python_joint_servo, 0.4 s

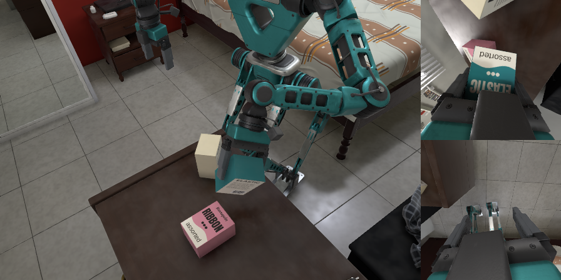R joints 97 40 -84 105 -82 99 -114, 430 -150 211, 0 0 -100, 0 -100 0, 94. L joints 48 48 -43 104 -148 84 98, 574 309 129, 63 19 -75, -71 54 -45, 84. Torso joints 81. Camera 903 611 749, -44 -52 -73, -69 72 -10
right.servo_j([1.699, 0.701, -1.470, 1.833, -1.427, 1.722, -1.993])
right.gripper.move(0.094)
left.servo_j([0.830, 0.835, -0.756, 1.818, -2.591, 1.464, 1.709])
left.gripper.move(0.084)
torso.move(0.081)

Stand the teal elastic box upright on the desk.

left.servo_j([0.813, 0.870, -0.865, 1.866, -2.684, 1.397, 1.525])
left.gripper.move(0.082)
